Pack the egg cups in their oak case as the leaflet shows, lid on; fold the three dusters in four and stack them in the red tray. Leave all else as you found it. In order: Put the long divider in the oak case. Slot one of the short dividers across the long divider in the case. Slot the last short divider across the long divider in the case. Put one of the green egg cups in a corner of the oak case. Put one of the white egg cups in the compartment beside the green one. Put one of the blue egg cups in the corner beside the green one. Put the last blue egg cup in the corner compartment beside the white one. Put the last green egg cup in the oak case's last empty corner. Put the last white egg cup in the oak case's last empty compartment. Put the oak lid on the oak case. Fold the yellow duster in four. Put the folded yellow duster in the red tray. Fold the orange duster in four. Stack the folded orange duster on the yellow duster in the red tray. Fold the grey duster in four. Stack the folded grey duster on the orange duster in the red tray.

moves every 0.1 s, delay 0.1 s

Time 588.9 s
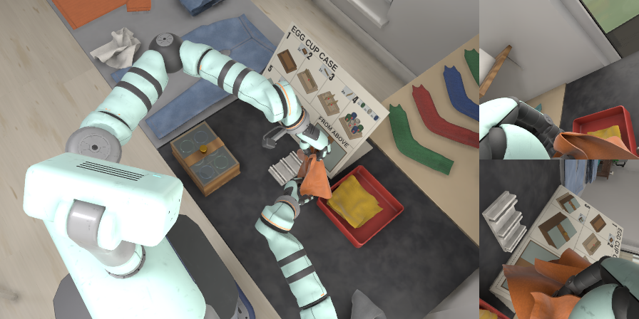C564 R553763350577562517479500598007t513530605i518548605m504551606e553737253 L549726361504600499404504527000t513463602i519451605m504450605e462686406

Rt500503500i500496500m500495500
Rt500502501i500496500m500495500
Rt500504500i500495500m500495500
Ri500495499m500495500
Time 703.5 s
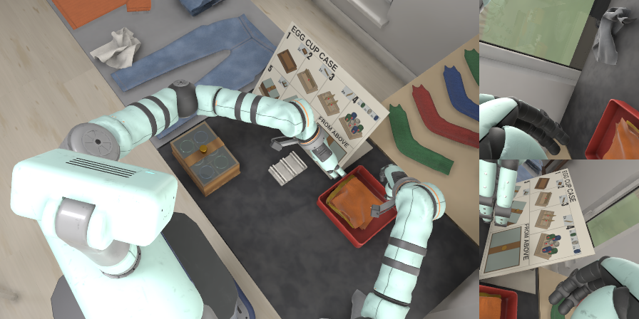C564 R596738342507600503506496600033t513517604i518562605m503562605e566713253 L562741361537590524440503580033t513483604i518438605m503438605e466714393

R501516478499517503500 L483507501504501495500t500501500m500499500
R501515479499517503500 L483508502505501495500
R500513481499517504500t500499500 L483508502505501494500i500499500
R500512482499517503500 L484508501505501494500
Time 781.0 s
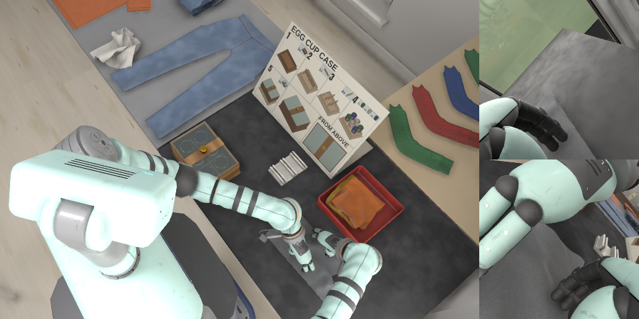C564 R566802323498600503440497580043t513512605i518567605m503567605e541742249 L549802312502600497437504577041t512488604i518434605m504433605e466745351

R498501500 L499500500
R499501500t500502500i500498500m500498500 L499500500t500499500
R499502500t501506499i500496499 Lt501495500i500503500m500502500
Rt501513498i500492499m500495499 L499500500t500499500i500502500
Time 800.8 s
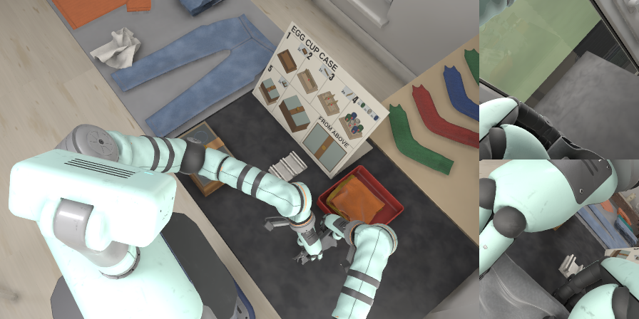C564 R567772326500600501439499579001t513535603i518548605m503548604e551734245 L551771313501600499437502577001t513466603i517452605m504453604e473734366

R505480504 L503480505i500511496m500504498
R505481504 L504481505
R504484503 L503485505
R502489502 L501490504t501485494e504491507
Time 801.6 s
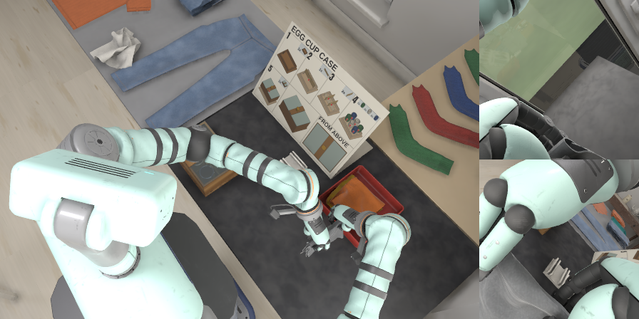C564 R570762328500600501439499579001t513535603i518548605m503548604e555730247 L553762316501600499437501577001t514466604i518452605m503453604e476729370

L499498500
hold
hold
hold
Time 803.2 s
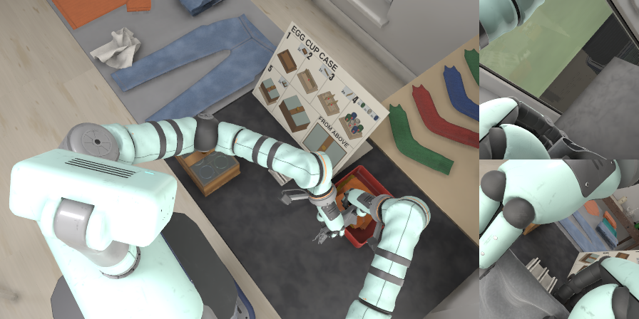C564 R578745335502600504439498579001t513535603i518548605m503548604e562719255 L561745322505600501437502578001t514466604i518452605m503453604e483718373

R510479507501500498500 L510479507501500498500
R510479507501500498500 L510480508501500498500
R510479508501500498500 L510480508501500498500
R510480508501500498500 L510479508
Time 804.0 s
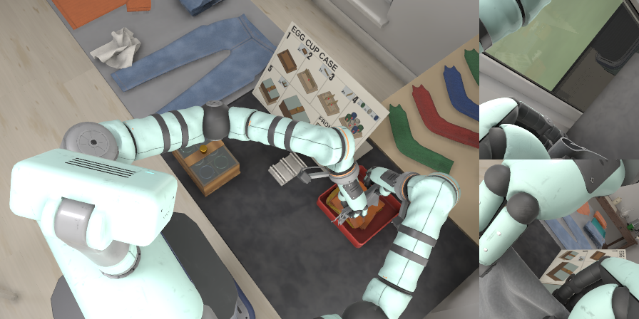C564 R588729342506600507439498579001t513535603i518548605m503548604e566705264 L571729329509600504437503578001t514466604i518452605m503453604e490705374

R512481508501501498500 L512481508502500498500
R512481508501500498500 L513481509
R512482509501500498500 L513481509501500498500
R512482509501500498500 L512482508
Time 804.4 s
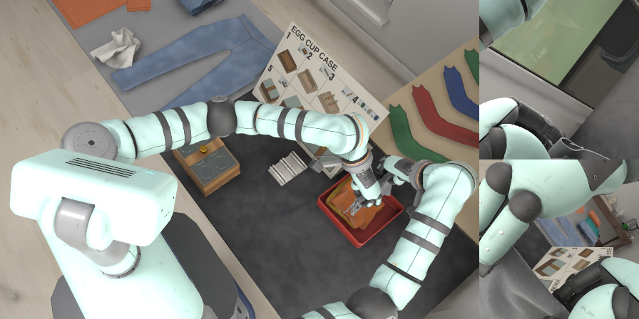C564 R593722346508599508439498579001t513535603i518548605m503548604e566699268 L577722333510599506437502577001t514466604i518452605m503453604e493700372

R509485507501500498500 L509486507501500498500
R506489504 L505490505
L502494502
R499497500
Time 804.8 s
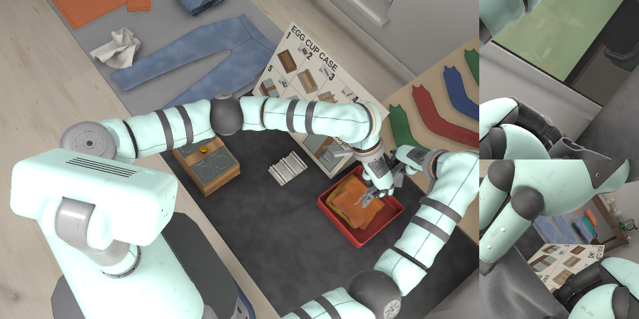C564 R598716349510599509439498579001t513535603i518548605m503548604e566691274 L582716336512599507437503578001t514466604i518452605m503453604e496694370

hold
hold
hold
hold
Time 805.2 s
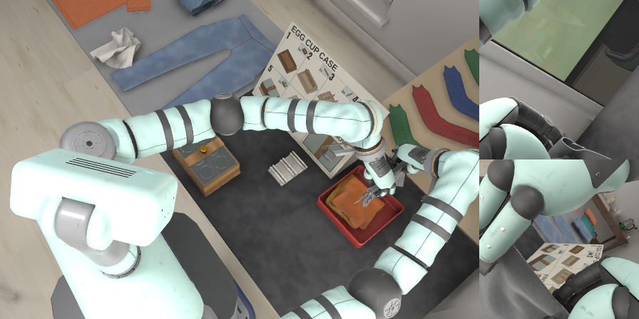C564 R599716349510599509439498579001t513535603i518548605m503548604e566691274 L582716336513599507437503578001t514466604i518452605m503453604e496694370

hold
hold
hold
R497500499 L498500500
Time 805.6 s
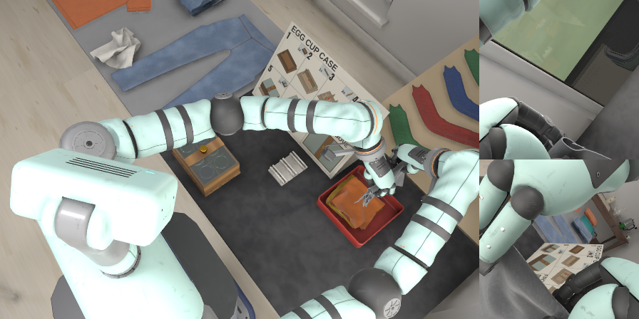C564 R599716349510599509439499579001t513535603i518548605m503548604e566691274 L582716336513599507437503578001t514466604i518452605m503453604e496694370

R498505500e499507503 L498505500e501508499
R498511500e501515504 L498511500e502515500
R498518500e503522502 L499517501e503520502
R500521500e503525501 L499521501e503523503
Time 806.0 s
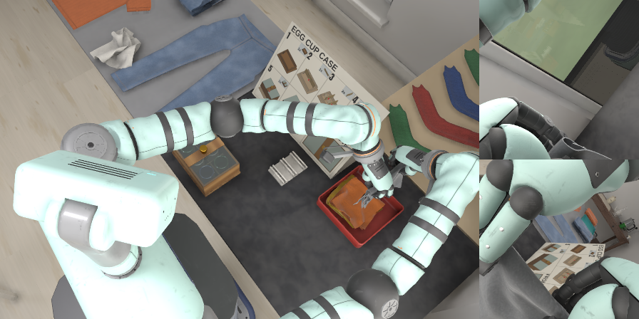C564 R598719349510599509439498579001t513535603i518548605m503548604e566695275 L582719336513599507437503578001t514466604i518452605m503453604e496698370

R499524500e503527501 L499524500500500501500e503525503
R498521499e504525500 L499521500e503523504
R498518499500500501500e505523500 L498518500e503521505
R498517499e505523501 L498517500e503522506
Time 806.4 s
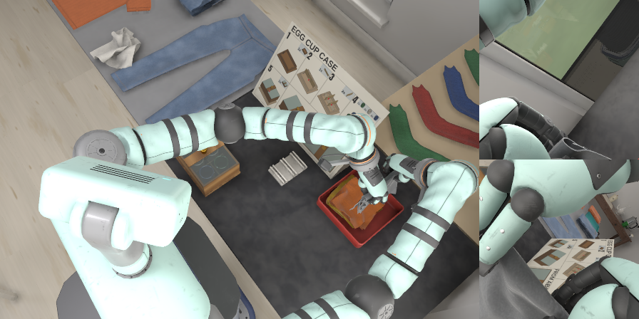C564 R599730349510599509439499579001t513535603i518548605m503548604e568707274 L582730336512599507437502578001t514466604i518452605m503453604e497708372

R498518499e506524500 L498518500e504523505
R499519500e506524500 L499519500e504523505
R499519500e506524500 L499519500e504523506
R498519500e507524499 L498518500e504523507
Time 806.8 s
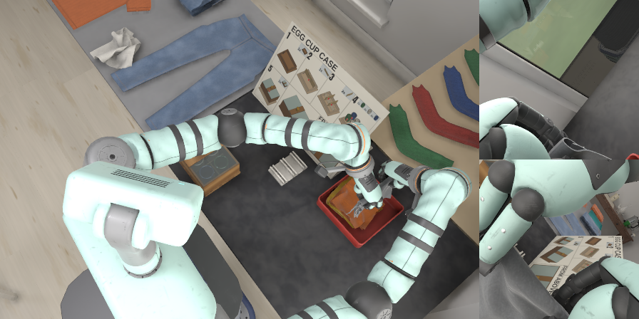C564 R599739349509599509439498579001t513535603i518548605m503548604e571718273 L582739336512599507437502578001t514466604i518452605m503453604e499718375

R498519500e507524499 L498518500e504523507
R498517499e507523500 L498518500499500500500e505522507
R498516499e508522499 L498517500e505521507
R498517500e508522499 L499517500e505521507
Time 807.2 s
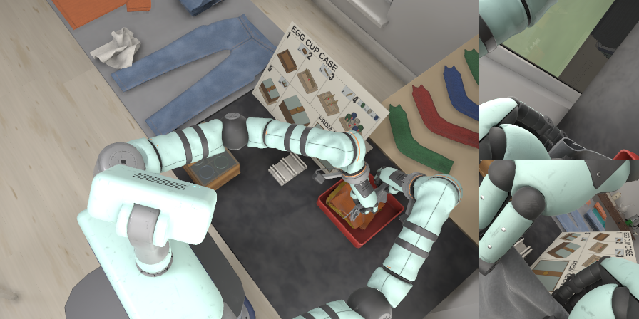C564 R599748349509599509439498579001t513535603i518548605m503548604e574730271 L582748337512599506437502578001t514466604i518452605m503453604e500729379

R499517500e509522499 L498517499e506521507
R498517499e510522498 L498517499e506520509
R498514499e511520497 L498513500e506518510
R498507499e510514498 L498508500501500499500e506513509
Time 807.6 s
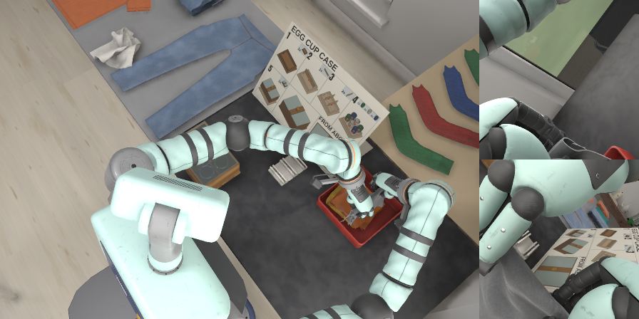C564 R599757349509599509439498579001t513535603i518548605m503548604e578740269 L582757336512599506437503577001t514466604i518452605m503453604e502738383

R498500499500500499500e507504499 L498501499e504504506
Re502498500
R497497499
hold
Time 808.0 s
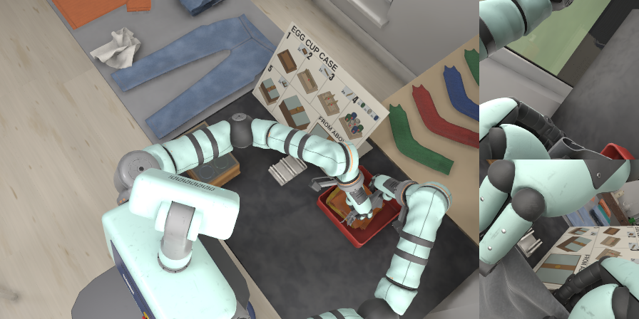C564 R599758349510599509439499580001t513535603i518548605m503548604e582743268 L582758336513599507437502577001t514466604i518452605m503453604e504740386

hold
L499500501
hold
hold
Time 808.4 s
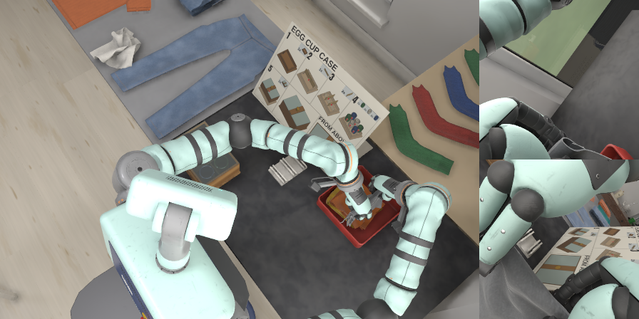C564 R598758349510599509439499580001t513535603i518548605m503548604e582743268 L582759336512599507437502577001t514466604i518452605m503453604e504740386

hold
hold
L500499500
R503500499 L503500499
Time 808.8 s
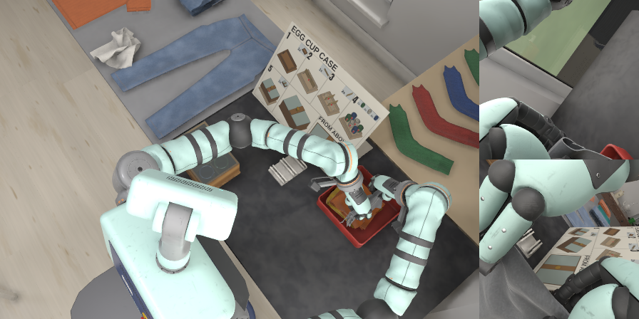C564 R598758349510599509439499579001t513535603i518548605m503548604e582743268 L582758336512599507437502577001t514466604i518452605m503453604e504740386

R507500497 L506500497
R510500496 L510500496
R513500495 L513500495
R514501494 L513501494
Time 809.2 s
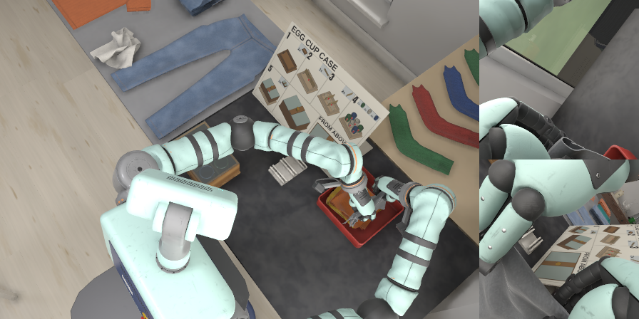C564 R602759348510599509439499579001t513535603i518548605m503548604e582742268 L585759335512599507437502578001t514466604i518452605m503453604e505740383

R513502493 L513502494
R513502493 L513501494
R513502494501500500500 L513501494
R512502494 L512502493500500500500
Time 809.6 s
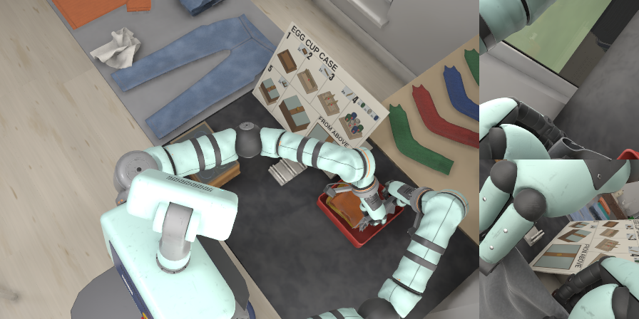C564 R608760345510599509439498579001t513535603i518548605m503548604e582741268 L592760333512599507437502578001t514466604i518452605m503453604e509738377

R512502493 L512502493
R513503492 L512503493
R513503493 L512503493
R512503493 L512503493
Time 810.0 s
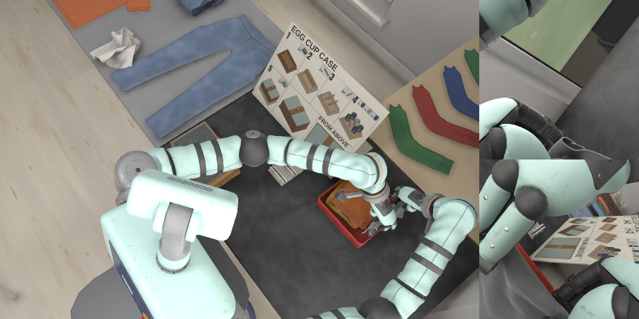C564 R616762342509599510439497579001t513535603i518548605m503548604e582739269 L599762329511599507437502578001t514466604i518452605m503453604e514735367

R511504492 L512504493
R510506491 L510506491
R508507490 L507507490
R506508490 L506508490e504491480
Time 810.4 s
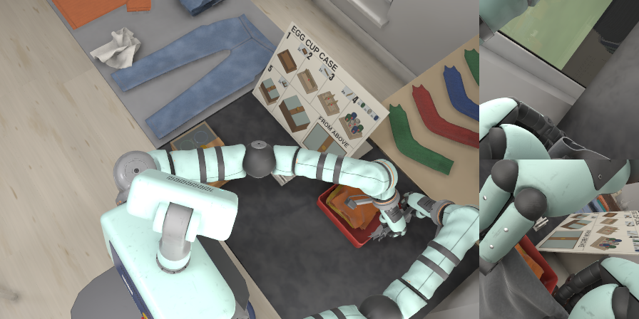C564 R621765339509599510439497579001t513535603i518548605m503548604e582739269 L604765326511599507437502578001t514466604i518452605m503453604e516732360

R504510491 L504509491e504490481
R501512495 L501511496e502496488
R498512499500500499500 L498512500e500502496
R497510502 L496510503e499505501
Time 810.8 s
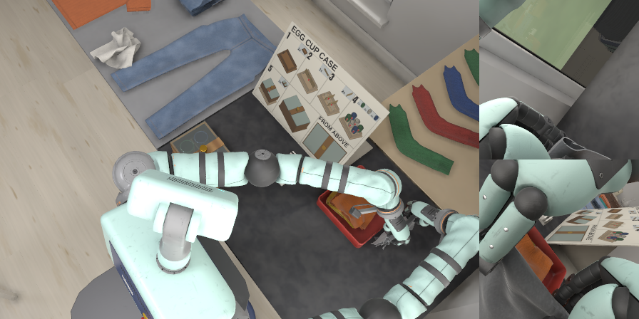C564 R624771336509599510439497579001t513535603i518548605m503548604e582742268 L607771323512599507437502578001t514466604i518452605m503453604e517730353

R497507502 L495507503e499504503
R496502501 L495503501
hold
hold
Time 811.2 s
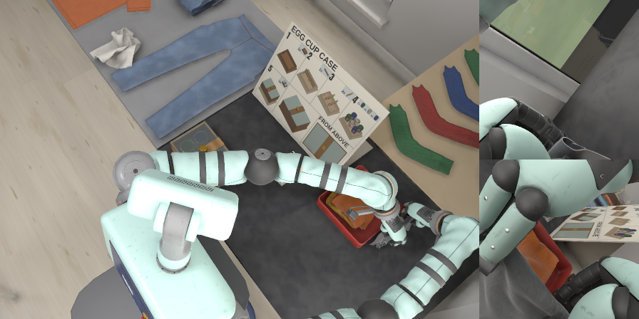C564 R623774336510599510439498579001t513535603i518548605m503548604e582743268 L607774323512599507437502578001t514466604i518452605m503453604e517731355

R498498500
hold
hold
L496498501
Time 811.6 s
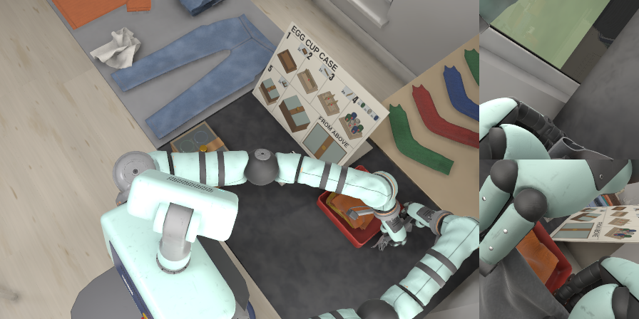C564 R623774336510599510439498579001t513535603i518548605m503548604e582743268 L607774323512599507437502578001t514466604i518452605m503453604e517731355

L495497501
hold
hold
hold
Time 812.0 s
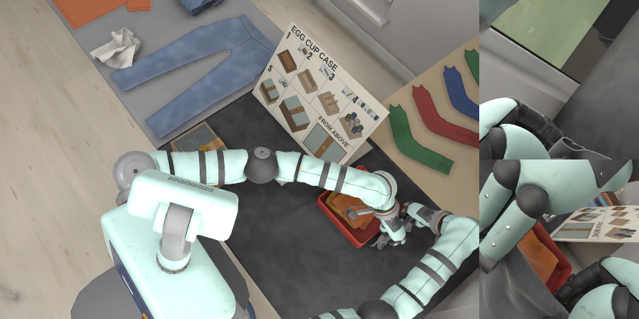C564 R623774336510599510439498579001t513535603i518548605m503548604e582743268 L606774324512599507437502577001t514466604i518452605m503453604e517731356

hold
L497499501
R496500502 L495500503
R494502506 L493502505
